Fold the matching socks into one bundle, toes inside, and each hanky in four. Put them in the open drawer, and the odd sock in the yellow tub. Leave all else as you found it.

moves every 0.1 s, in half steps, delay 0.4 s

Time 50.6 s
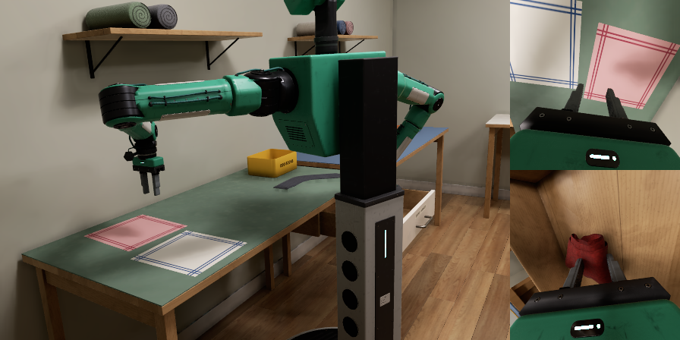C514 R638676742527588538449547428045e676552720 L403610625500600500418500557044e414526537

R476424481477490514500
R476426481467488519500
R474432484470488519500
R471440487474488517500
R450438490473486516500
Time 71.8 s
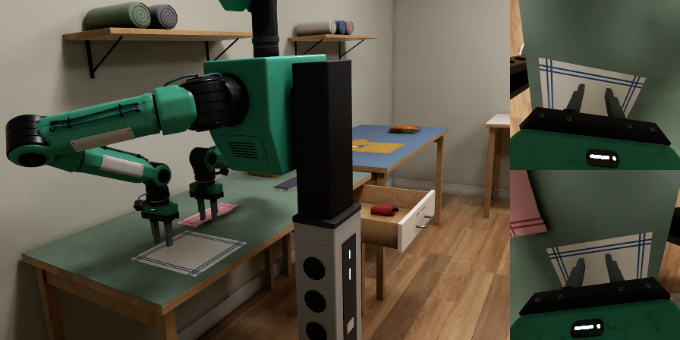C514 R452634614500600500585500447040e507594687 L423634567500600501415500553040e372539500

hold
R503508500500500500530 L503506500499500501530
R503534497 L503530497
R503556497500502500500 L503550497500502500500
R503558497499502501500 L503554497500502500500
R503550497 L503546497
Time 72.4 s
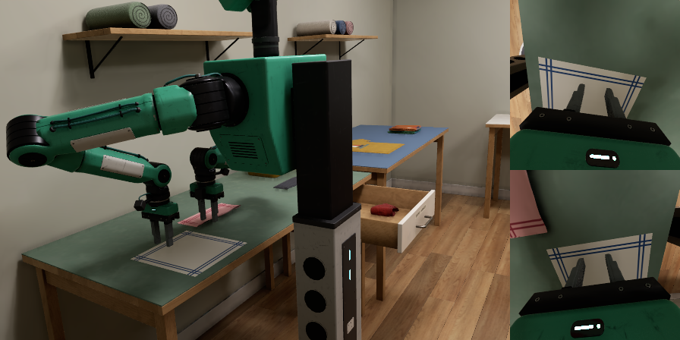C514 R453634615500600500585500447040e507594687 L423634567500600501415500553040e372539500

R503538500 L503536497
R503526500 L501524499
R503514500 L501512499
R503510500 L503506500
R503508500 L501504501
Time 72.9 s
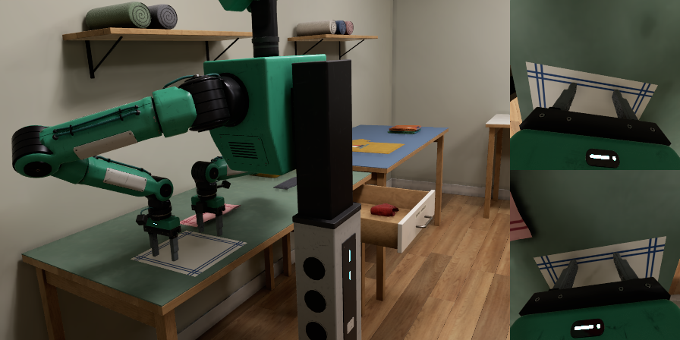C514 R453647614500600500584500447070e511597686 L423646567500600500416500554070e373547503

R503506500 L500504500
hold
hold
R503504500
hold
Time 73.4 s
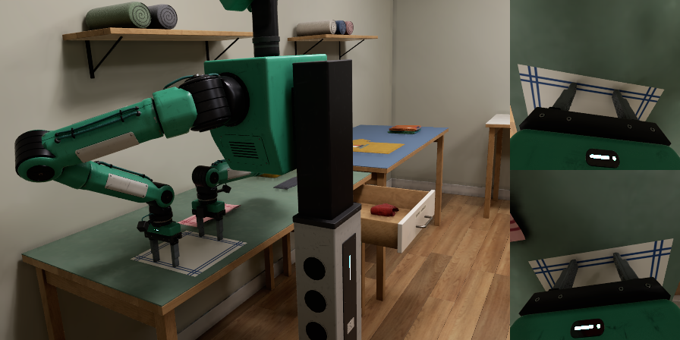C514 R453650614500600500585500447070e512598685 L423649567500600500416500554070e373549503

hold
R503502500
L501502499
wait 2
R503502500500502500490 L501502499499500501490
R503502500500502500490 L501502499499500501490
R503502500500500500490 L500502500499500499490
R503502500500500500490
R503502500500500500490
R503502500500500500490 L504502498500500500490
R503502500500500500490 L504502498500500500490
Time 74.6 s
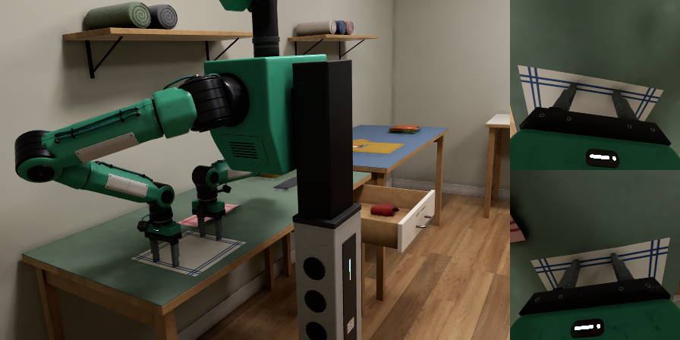C514 R453650614500600500584500446060e512598685 L423649567499600500416500554070e373549503

R501502501500500500490 L501502499499500499490
R501502501500500500490 L501502499499500499490
R501502501500500500490 L501502499500500500490
R503502500500500500490 L504502498500500500490
R503502500500500500490 L504502498499500501490
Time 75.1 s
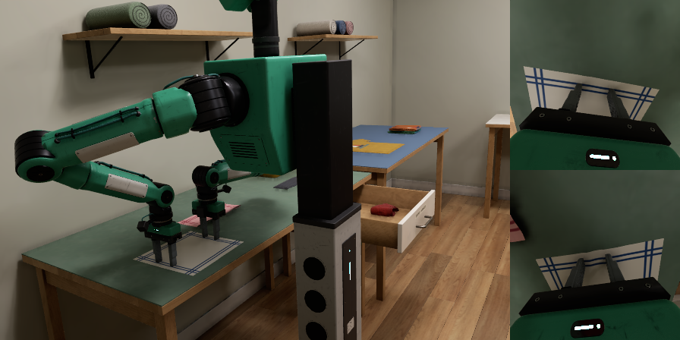C514 R453650614500600500584500446040e512598685 L423649567500600500416500554050e373549503

R503502500500500500490 L501502499497500500490
R501502501500500500494 L501502499499500499490
R501502501500500500495 L500502500500500500490
R503502500 L501502499500500500491
L501502499500500500495
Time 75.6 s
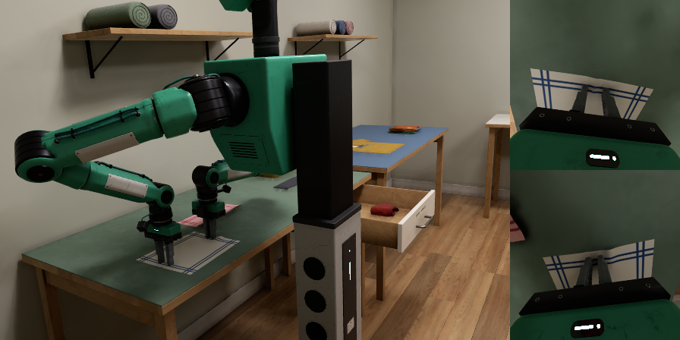C514 R453650614500600500584500446011e512598685 L423649567499600500416499554027e373549503

hold
hold
hold
hold
hold
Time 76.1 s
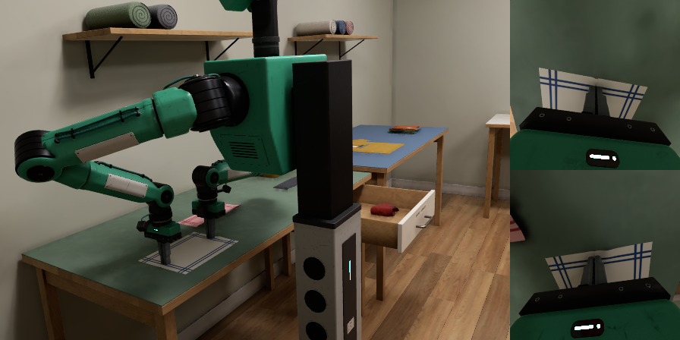C514 R453650614500600500584500446002e512598685 L423649567500600500416500554002e373549503

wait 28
R503498500 L503498500
R503486500 L503486500
R501474501 L503476500
R503480500500500500495 L501482499500500500495
L501492499
hold
hold
hold
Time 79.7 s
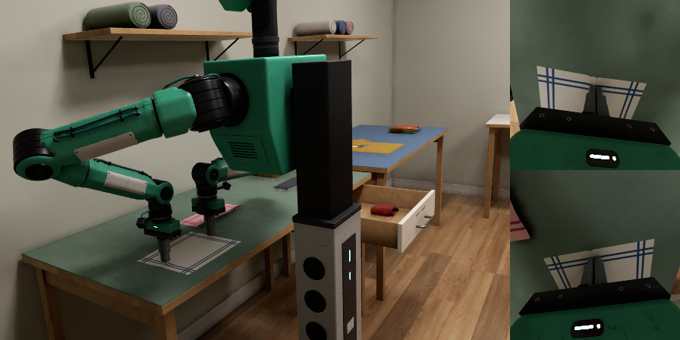C514 R453646614500600500584500446000e512597686 L423647567500600500416500554001e373548502

hold
R501500501500500500540 L503498500499500501540
R501500501500500500540 L503498500499500501540
R501498501500500500535 L501500501500500500540
R501498499 L501500501500500500524
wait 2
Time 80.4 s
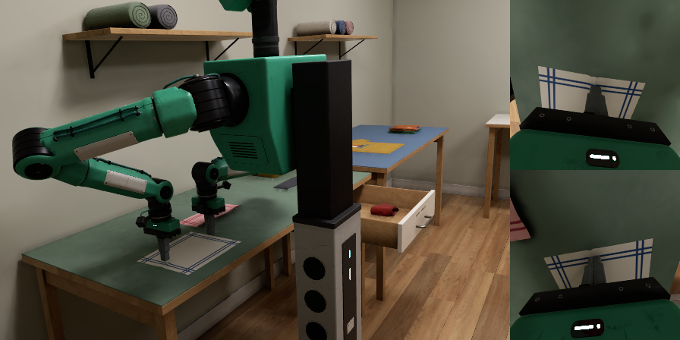C514 R453646614500600500584500446010e511597686 L423646567500600500416500554000e373547502

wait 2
R503502500 L503500500
R503510500 L503508500501500499500
R503516500 L503514500
R503516500 L503514497
R501512501 L503512500
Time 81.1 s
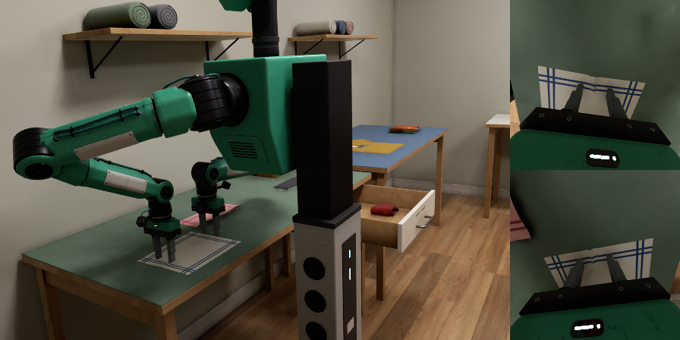C514 R453646614500600500584500446045e511597686 L423646567500600499416500554045e373547503

R501508501 L503508500
L503506500
hold
R501506501500500500500 L501504499
hold
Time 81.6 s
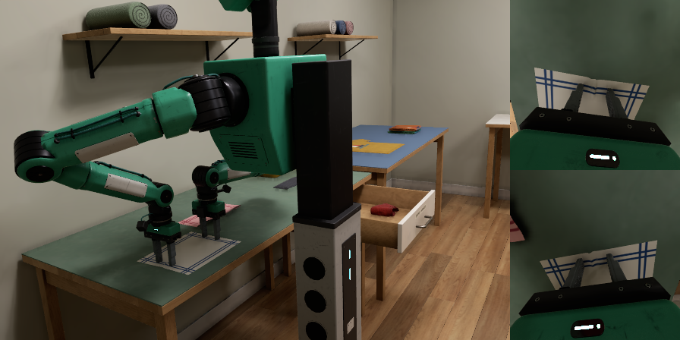C514 R453650614500600500584500446045e512598685 L423649567500600500416500554044e373549503

hold
hold
R501504501
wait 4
R503504500500500500490 L501502499500500500490
R503504500500500500490 L501502499500500500490
R501504501500500500490 L503502500499500499490
R501504501500500500490 L503502500499500499490
R503504500500500500490 L501502499500500500490
R503504500500500500490 L501502499500500500490
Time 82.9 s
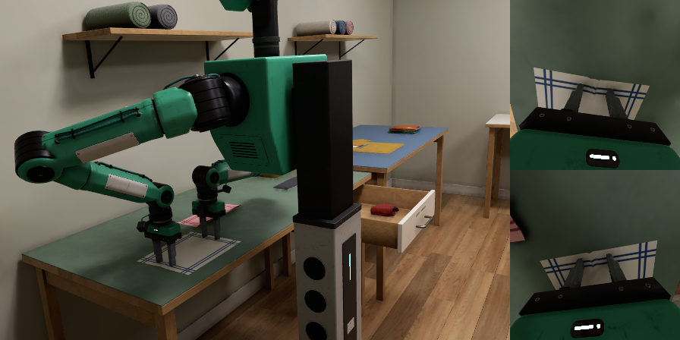C514 R453650614500600500584500446036e512598685 L423649567500600501416500554042e374549502

R503504500500500500492 L501502499500500500490
R503504500500500500492 L503502500500500500492
L503502500500500500494
R504504501500500500495
L501502499499500499495
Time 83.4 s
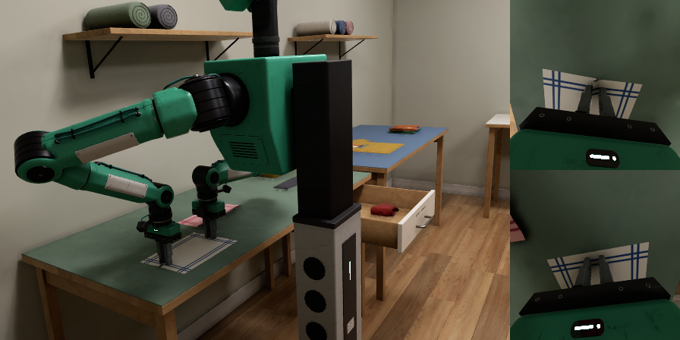C514 R453650614500600500584500446016e512598685 L423649567500600501416500554015e374549502

hold
R501498501 L500498500
R501486501 L501486499
R503476500 L503476500
R503482500 L503482500
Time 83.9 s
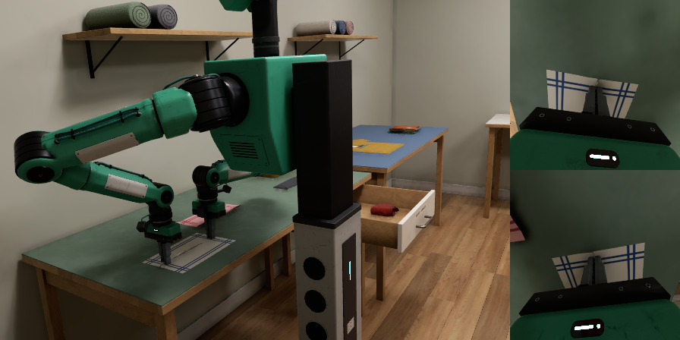C514 R453650614500600500584500446002e512598685 L423649567501600500416500554002e374549502

hold
hold
hold
hold
R507474495 L504474498
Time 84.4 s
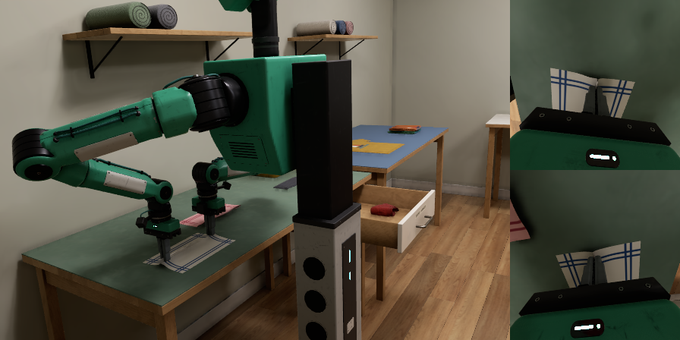C514 R453646614500600500584500446002e512597686 L423646567501600500416501554002e373547501

R509446492500502500500 L504446496500502503500
R511422488 L507422493
R512408487501502499500e447458517 L508408491500502500500e496444480
R511402488501504499500e424424534 L505402491500504500500e497438479
R507408493500504497500e424408537 L501408496499504499500e499442480
R495430503495502493500e445418531 L489432503494502495500
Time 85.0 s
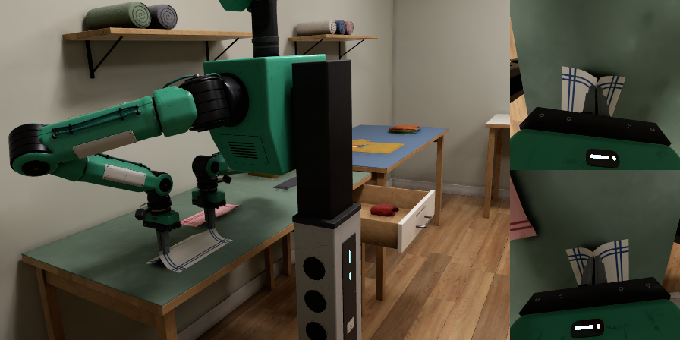C514 R454639613500600499584500445002e510596686 L423638566500600500416500555002e373544500

R477458514492502488500e465434527 L474458517491502489500
R458494529488502481500e488462519 L456492531486502482500
R443520540483502477500e503486511 L443520540483500477500
R436534547482502476500 L436536547483500474500
R435540549483500477500 L435542549484500475500
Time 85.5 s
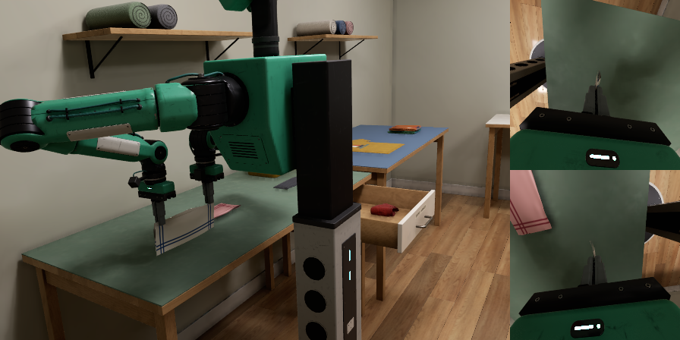C514 R454616611503600498583497444002e494579693 L422616565503600498418503557002e372530494

R437542543485500478500 L440542543485500478500
R443542540488500481500 L444540539488500481500
R448542537492500488500 L450542535491500486500
R452542535495500493500 L454542534494500492500e500530554
R454542534494500495500 L455542532495500493500e502528555
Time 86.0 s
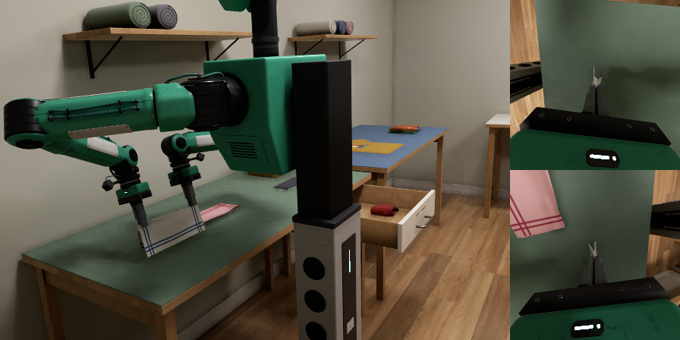C514 R437623623526595483578469446002e492574695 L405623577525595483422530554002e371530504

R455542532494500495500 L455542532496500496500
R457544534497500495500 L455544532494500495500
R455542532497500495500 L455542532495500493500
R461536529497502495500 L462538528497500495500
R472528523498500496500 L473528521497500497500
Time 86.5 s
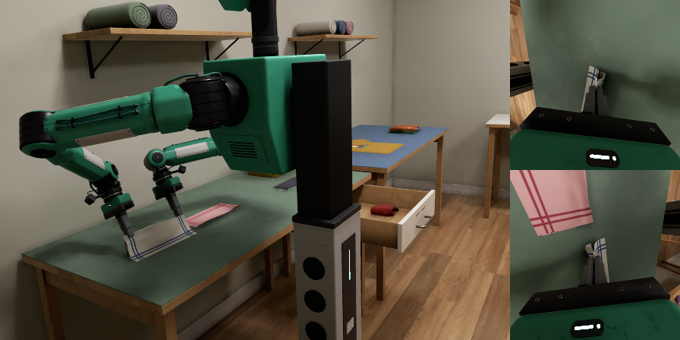C514 R423636633537590475574456449002e486576689 L391635587536590475426544551002e370538518

R487514512 L487514512
L497502503
hold
hold
hold
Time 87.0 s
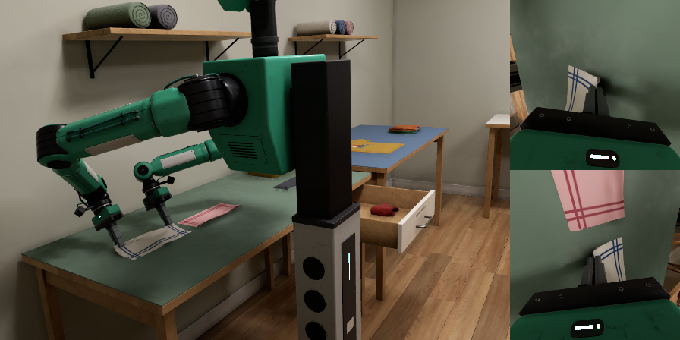C514 R412646640542586472571449451002e477577680 L380646595541587471429550550002e373548531

R501498501500502500538 L503498500500500500538
L503498500
hold
hold
hold
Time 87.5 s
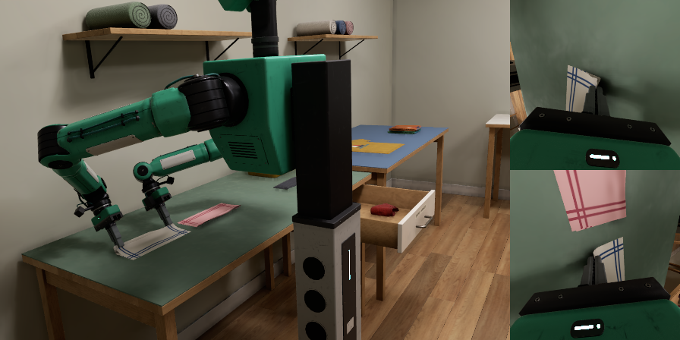C514 R412646640541587472571450451002e477577680 L380646595540587472429549550004e373549532

R493480507 L493478507
R485456516 L485454516500498500500e497480516
R493450523501508501500 L493452520500490503500e495472512
R512462529507520501500 L508464521499480507500
R526476534513536504500 L519476517496466513500
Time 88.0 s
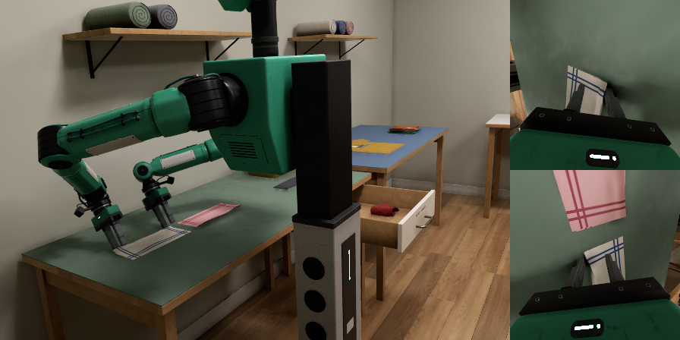C514 R412646641541587472571450450040e477577680 L380645595540587471429549550040e373549532

R534486533517548505500e558498552 L522486514495454517500
R544494534519552503500e567498554 L526492513495448520500
R549496538519554503500 L532494515497446521500
R550498540519554503500 L536496516497446521500
R550496540519554503500 L535494518497446519500e498482496
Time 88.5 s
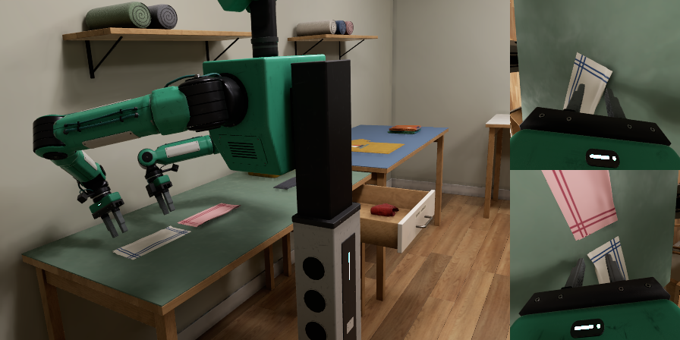C514 R413636649534590471560456433040e482573687 L380636600539589478417544533040e371542531

R550494540520554505500 L536496516497446519500e499480507
R550496540520556505500 L536496516495446520500e499480513
R550498540519556503500 L536496516495446520500e500480518
R550496540519554503500 L536494516497446521500
R549494538520554502500 L536494516497446521500
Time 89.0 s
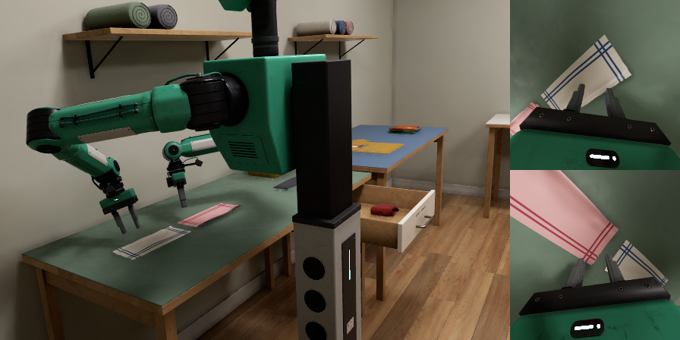C514 R426635659516596476518473405040e503573702 L388635604529596493405527485040e370537527

R549494538521554503500 L536494516497444519500
R546498536519548503500 L533496514497446519500
R538496529514542502500 L532496512497450519500e508494545
R522498517509526502500 L522496509498468511500e506494532
R507498507 L509498502499488504500
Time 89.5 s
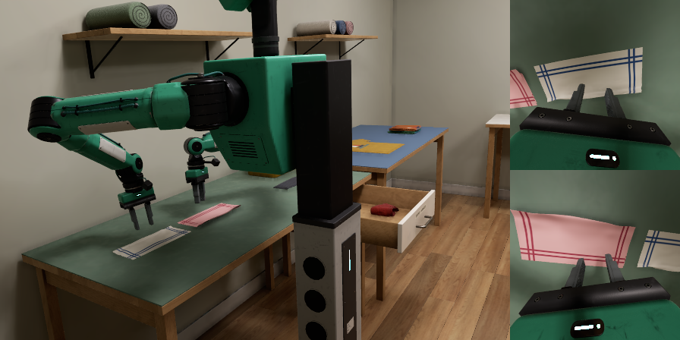C514 R439634671503600490467492406040e522571709 L398634609511599500422509438040e370531532

R501498499
R500498497501500499500
hold
hold
hold
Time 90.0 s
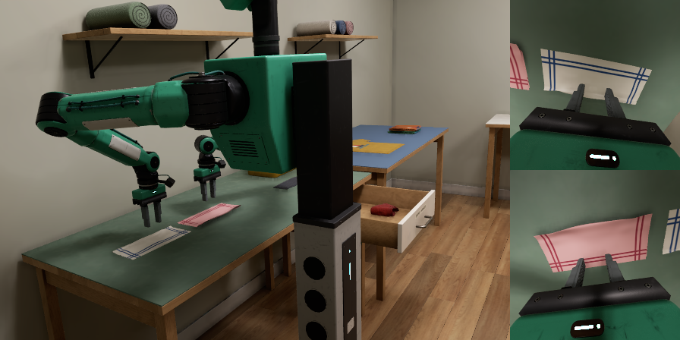C514 R446634677499600499444499417040e532570711 L404634612500600500443500418040e372529540

R501498496
L500498497
hold
hold
hold
R501508499500500500525 L500510497500500500525
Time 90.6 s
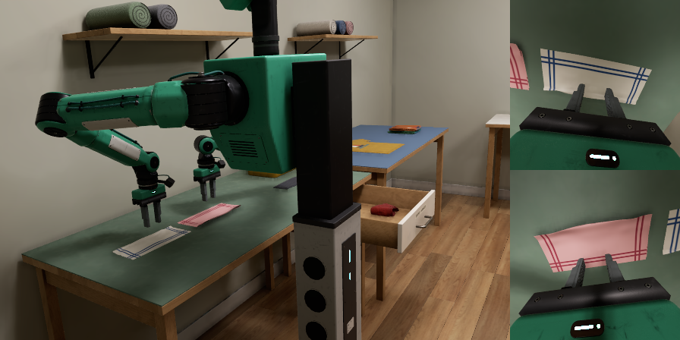C514 R446634676500600500444500417040e532570711 L404634612500600500443500418040e372529540

R504534498 L497536500
R505552497500502500500 L496556502500502500500
R505554497 L496556502
R504546498500502500500 L499546501
R503536497 L500536500
R503522497 L500524500501502501500
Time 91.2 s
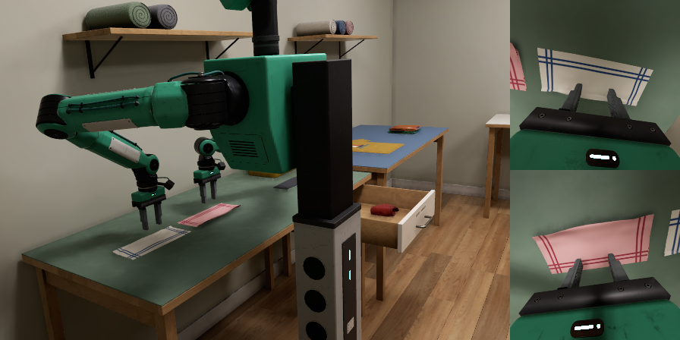C514 R446637676500600500444500417061e532571710 L403637612500600500443500418061e372532541

R501512499 L501512499
R501506499 L500506497
R501504499
L500504497
hold
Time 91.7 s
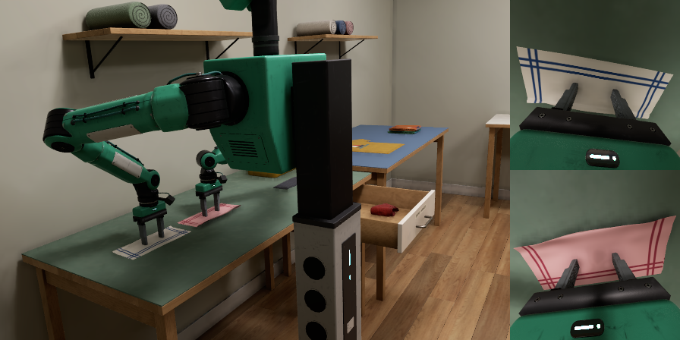C514 R447649676500600500443500418065e532576708 L403649613500600500442500419065e373540543

hold
R501504499500500500490 L501504496499500499490
R501504499500500500490 L500504497500500500490
R501504499499500501490 L500504497500500500490
R501504499499500501490 L500504497500500500490
R501504499500500500490 L500504497500500500490
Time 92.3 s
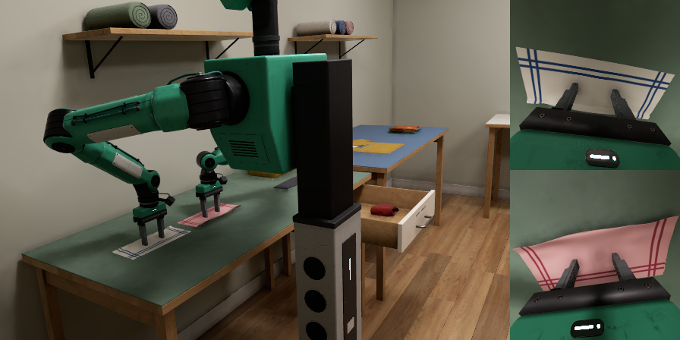C514 R447650676500600500443500418065e532576707 L403649613500600500442500419065e373540543

R501504499500500500490 L500504497500500500490
R501504499499500499490 L501504496500500500490
R503504497499500499490 L501504496500500500490
R503504497500500500490 L500504497499500499490
R501504499500500500490 L500504497499500499490
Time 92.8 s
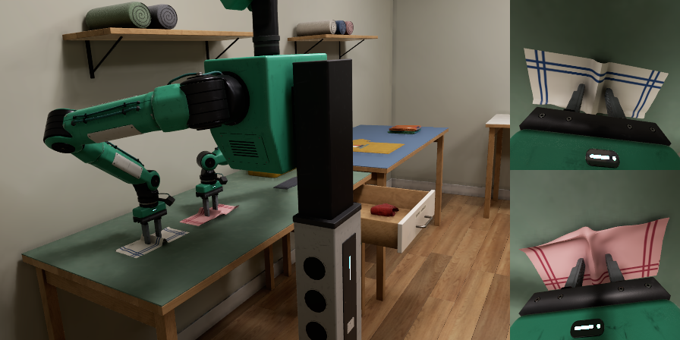C514 R447650676500600500443500418036e532576707 L403649613500600501442501419036e373540543

R501504499500500500490 L500504497500500500490
R501504499500500500492 L501504496500500500492
R503504497500500500494 L501504496500498500494
hold
L501504499
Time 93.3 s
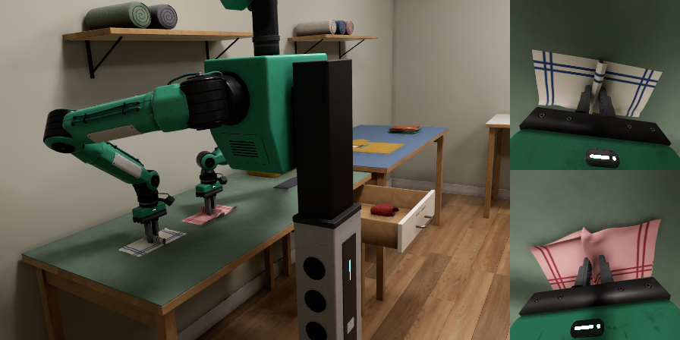C514 R447650676500600500443500418011e532576707 L402649613500600500442500419011e373540543

hold
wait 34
R501494499 L501492499
R501466499 L501466499
R501450499 L501450499
R503466497 L503468497
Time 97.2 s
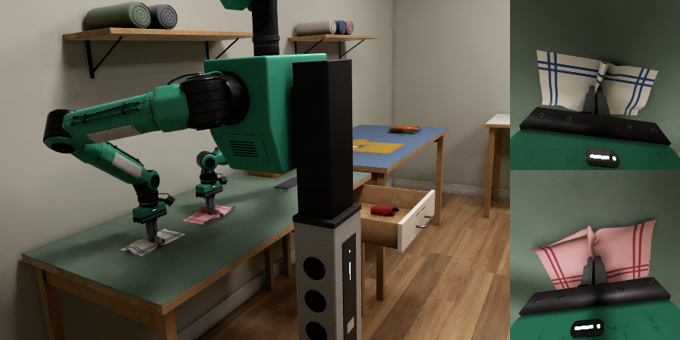C514 R447650676500600500443500418003e532576707 L402649613500600500442500418003e373540542

L501490496
hold
hold
hold
hold
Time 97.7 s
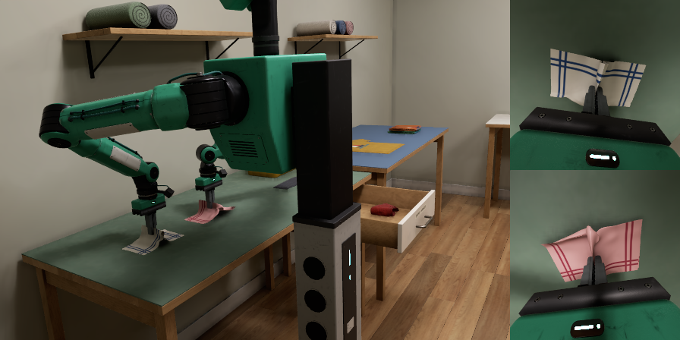C514 R447643676500600500443500418002e533574709 L403642613500600500442500418002e372536541

hold
R501484499500492500500 L501470499500518500500
R501468499500484500500 L500438500500536500500e496454499
R501452499500476500500 L501418501500548500500e496438499
R503444500500470500500 L506414505500554500500
R501438501500468500500 L510420522500556500500
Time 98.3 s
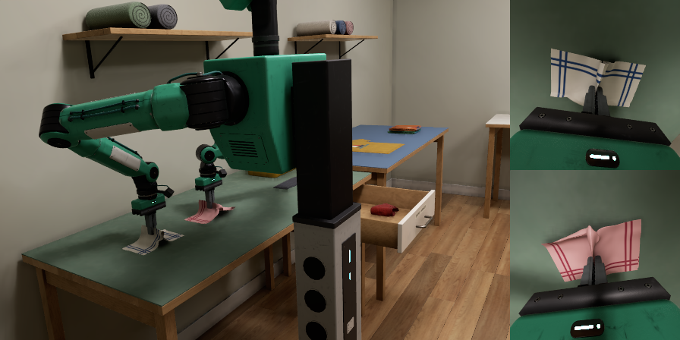C514 R447643676500600500444500417002e533574709 L403642613500600500441500419002e372536540

R503438503500466500500e495464514 L515436540500556500500
R508442509500466500500e501462514 L520458556499556499500
R510448519500466500500 L522476565499556499500
R514456526500466500500 L527486575500556500500
R517464532500466500500 L530488583501556501500
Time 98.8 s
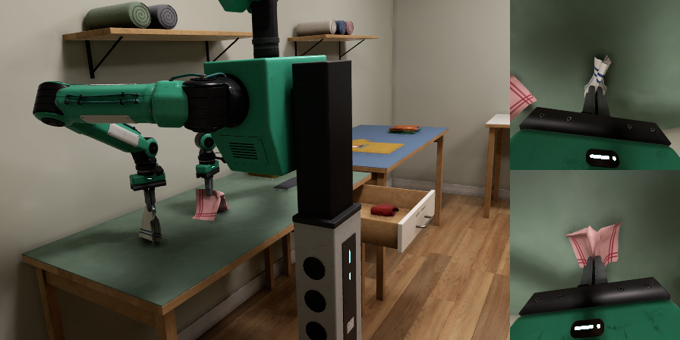C514 R447628676500600500467500406002e532569712 L404620617500600500410500457002e372522540

R519474541500466500500 L530490586501556501500e534508582
R524480548500466500500 L532490587500556500500e538508580
R527482554500466500500 L532488587500556500500e541514577
R527484554500466500500 L530488586501556499500e542522573
R524486548500468500500 L527490583501554499500e546522571
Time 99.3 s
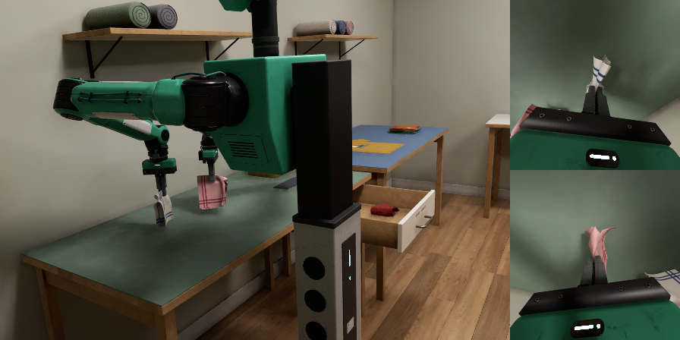C514 R450616684500600500500500400002e537559716 L411615637500600500400500509002e377521557

R521488543500474500500 L526492579503552500500e546522565
R516490533503480500500 L522492563501542501500e541516553
R511492523503484500500 L515492543501530501500
R506496511 L510496519
R501496501500498500500 L503498503503504500500
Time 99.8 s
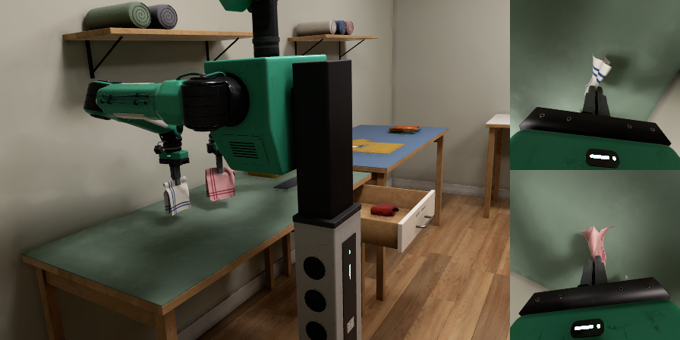C514 R457613698500600499531499405002e547552718 L419612662500600499419501558002e389524578

L498498496
hold
hold
hold
hold
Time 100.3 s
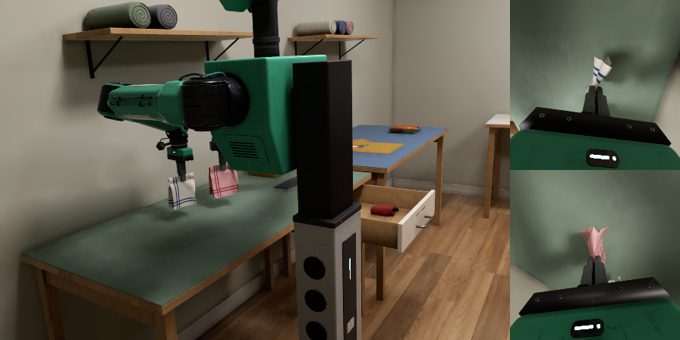C514 R459611703500600500540500408002e551550718 L422612671500600500431500573002e395526586

B501499497
B502497490
B503494483
B505491475
B507489468
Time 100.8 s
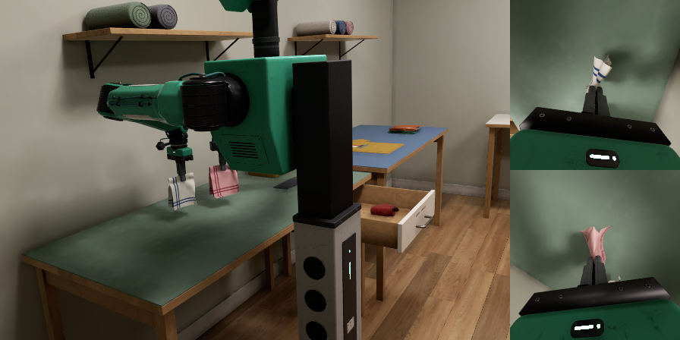C514 R459611703500600500540500408002e551550718 L422611671500600500431500573002e395526586

R501498499 B508486461
B509484455
B510482449
B511480443
B511478438
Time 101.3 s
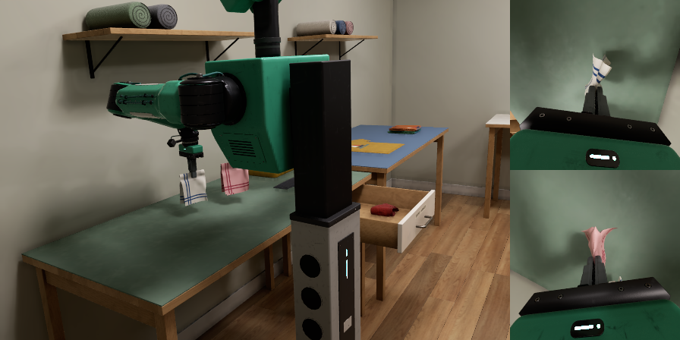C514 R473611714500600500531500405002e563550720 L433611684500600500438500579002e398526600

B512476433
B513474428
B514473425
B514472422
B515472421
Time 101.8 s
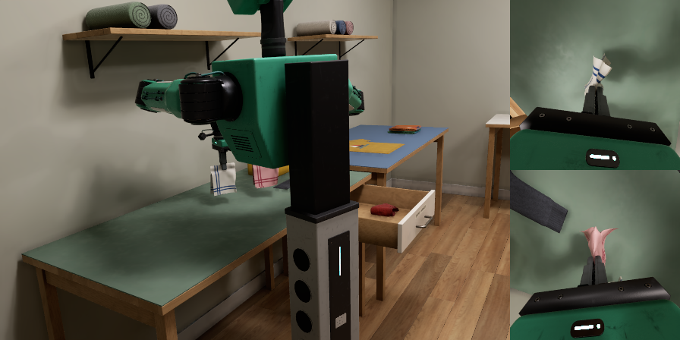C514 R509611732500600500510500400002e597550719 L463612712500600500457500590002e410526635

B515471419
B515471418
B515471418
B515471419
B514471421
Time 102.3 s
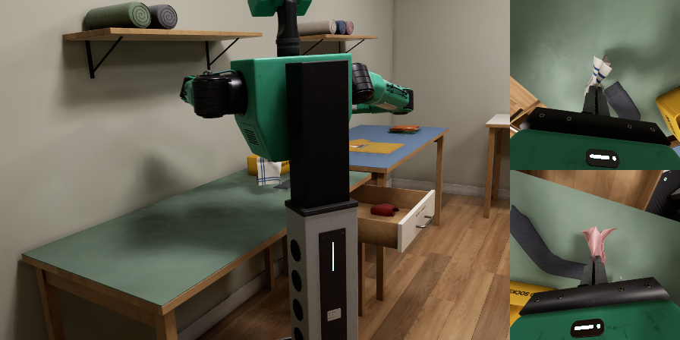C514 R564611744500600500480500402002e643550707 L514612739500600500485500599002e440526680

B514472422
B514474426
B513475429
B512476433
B512478437
